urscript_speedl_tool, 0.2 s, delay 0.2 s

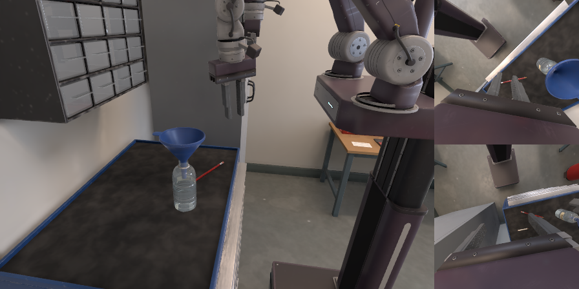R 116 133 923, 0 100 0, -16 0 -99, 110. L 51 223 686, 10 99 10, -91 13 -39, 26. Camera 1435, 1 42 91, 100 -1 0

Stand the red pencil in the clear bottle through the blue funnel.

speedl(in_tool([0.000, -0.002, 0.000, 0.00, 0.00, 0.00]), a=5) # right
rq_move(0) # right
speedl(in_tool([-0.119, 0.047, 0.186, 0.05, 0.03, 1.01]), a=5) # left
rq_move(194) # left
